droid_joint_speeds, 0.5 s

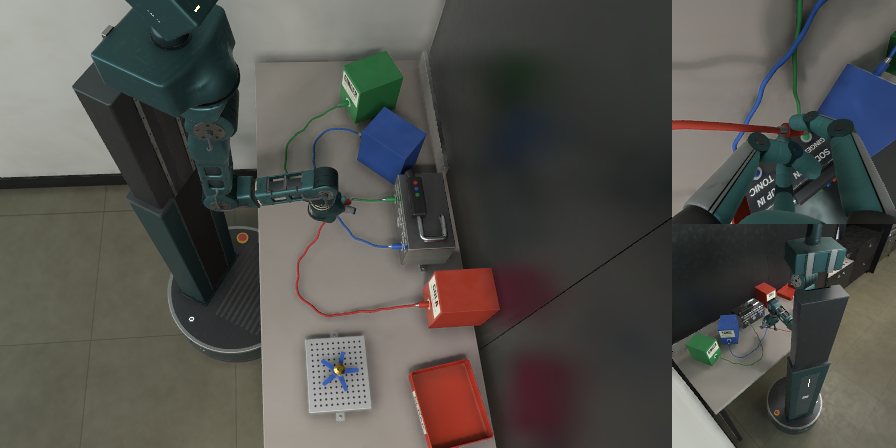R joints -28 -9 117 -3 -111 -40, 323 182 945, 24 53 -81, 32 75 58, 25, tips 0 29 106, 14 8 149, -14 8 149. Torso joints 835. Base. Camera 537 -509 2377, -13 40 -91, 89 44 7

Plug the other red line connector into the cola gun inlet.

[0.08, 0.27, -0.31, 0.04, 0.01, 0.63, 0.94, 0.000, 0.000, 0.000, 0.000, 0.000, 0.000, 0.000, 0.000, 0.000, 0.000, 0.000, 0.000, 0.000]
